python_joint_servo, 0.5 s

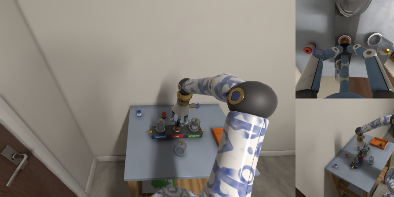R joints 32 38 37 96 -27 56 -141, 546 -43 114, -1 1 -100, -91 40 1, 11, tips 0 -13 146, 12 7 146, -12 7 146. Torso joints 576. Base. Camera 25 149 749, 76 -2 -66, -3 -100 0
arm.servo_j([0.556, 0.670, 0.652, 1.668, -0.463, 0.974, -2.466])
arm.gripper.move(0.011)
arm.move_thumb(0.000, -0.013, 0.146)
arm.move_index(0.012, 0.007, 0.146)
arm.move_middle(-0.012, 0.007, 0.146)
torso.move(0.576)
base.move(0.000, 0.000, 0.000)

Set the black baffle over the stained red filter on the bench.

arm.servo_j([0.567, 0.645, 0.666, 1.651, -0.444, 1.013, -2.480])
arm.gripper.move(0.029)
arm.move_thumb(0.000, 0.014, 0.128)
arm.move_index(-0.023, -0.012, 0.116)
arm.move_middle(0.021, -0.013, 0.116)
